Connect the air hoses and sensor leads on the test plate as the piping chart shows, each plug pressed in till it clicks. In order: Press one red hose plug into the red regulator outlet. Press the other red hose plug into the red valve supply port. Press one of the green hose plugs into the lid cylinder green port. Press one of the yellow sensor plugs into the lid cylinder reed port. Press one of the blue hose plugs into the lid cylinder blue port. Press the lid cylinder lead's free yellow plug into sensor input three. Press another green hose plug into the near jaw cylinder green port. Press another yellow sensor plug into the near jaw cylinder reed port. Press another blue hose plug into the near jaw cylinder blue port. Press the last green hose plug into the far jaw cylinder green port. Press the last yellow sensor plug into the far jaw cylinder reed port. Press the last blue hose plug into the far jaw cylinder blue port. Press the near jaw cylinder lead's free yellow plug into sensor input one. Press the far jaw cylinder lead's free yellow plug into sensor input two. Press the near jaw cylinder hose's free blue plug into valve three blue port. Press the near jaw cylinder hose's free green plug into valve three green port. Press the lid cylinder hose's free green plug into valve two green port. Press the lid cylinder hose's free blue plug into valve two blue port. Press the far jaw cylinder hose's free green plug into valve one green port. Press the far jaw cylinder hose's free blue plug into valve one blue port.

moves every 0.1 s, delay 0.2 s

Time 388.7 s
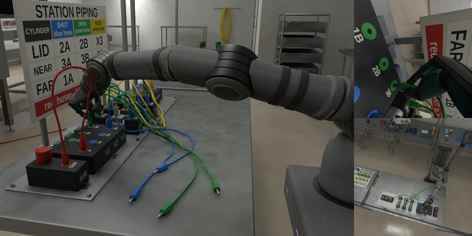C518 R435567463512582556402499522001t508529605i514547606m506538553e525524397

R502502499502500501500
R502502500502500501500
R502502500502500501500
R502502500502500501500
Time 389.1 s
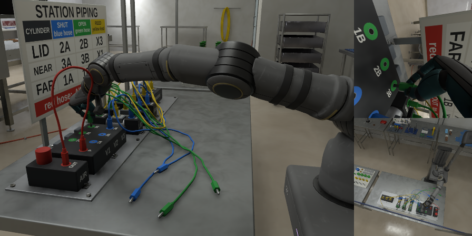C518 R436567463510581558402496521001t508529605i514547606m506538553e525522394

R502502500502500501500
R502502500502501501500
R502502500502501501500
R503503500502500501500
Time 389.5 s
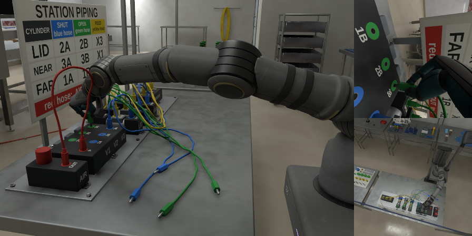C518 R436567463508579561402494521001t508529605i514547606m506538553e525522392

R503503500502500501500
R503503500502500501500
R503504500502500501500
R503506501502500501500
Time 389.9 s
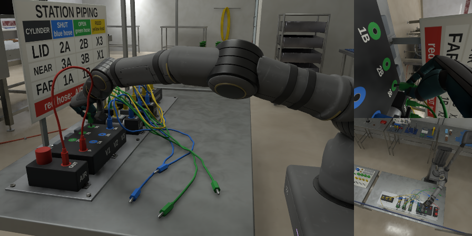C518 R436567463506578563403491521001t508529605i514547606m506538553e525521389

R504510501t510533483
R505514501
R505516502
R505517502
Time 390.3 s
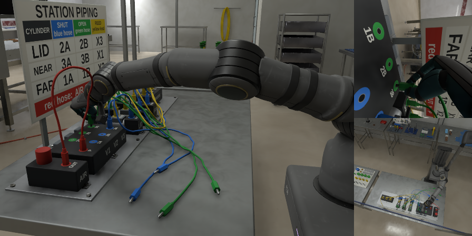C518 R436569462505576565403489521001t508529605i513548606m506538553e525521387

R505516503
R504514503t510531484
R504510503
hold
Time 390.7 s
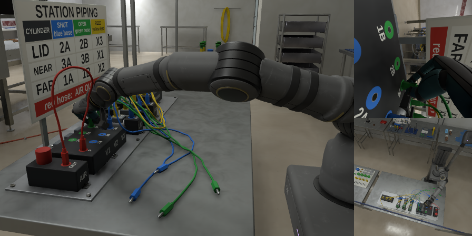C518 R437571462504576565403488520000t506531604i513550607m506538553e525522386

R504510503
R504510503
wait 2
R502504502e498505499
R500499501e499504499
R500497501e499502500
